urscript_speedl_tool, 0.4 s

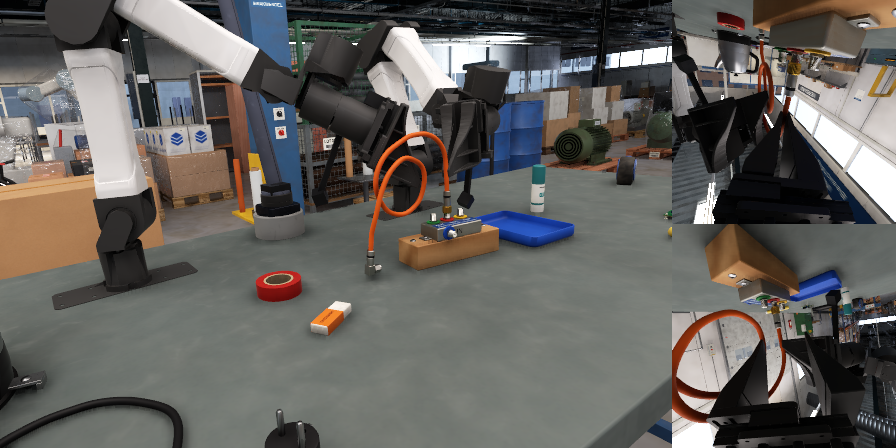R 106 116 666, 88 47 1, -1 1 100, 52. L 166 108 665, -57 11 -82, 82 -4 -57, 6. Camera 241, -2 26 97, 100 7 0

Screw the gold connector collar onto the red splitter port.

speedl(in_tool([0.000, 0.000, 0.000, 0.00, 0.00, 0.00]), a=5) # right
rq_move(78) # right
speedl(in_tool([0.000, 0.001, 0.000, 0.00, 0.00, 0.01]), a=5) # left
rq_move(255) # left
